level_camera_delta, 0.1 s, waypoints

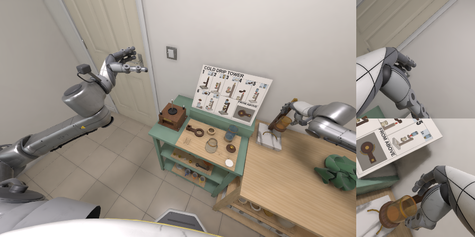R 607 523 473, 23 95 20, -10 -19 98, 60, tips 12 13 134, 25 89 136, 7 89 136, -11 43 71. L -151 207 480, 86 -1 50, 50 14 -86, 104, tips 9 10 133, 25 -112 135, 7 -113 135, -11 -113 131. Base. Camera 750, 0 75 66, 100 0 0

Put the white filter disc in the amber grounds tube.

R497470495500500500501t500500500i501500500r500500500 L500500500 B500500500
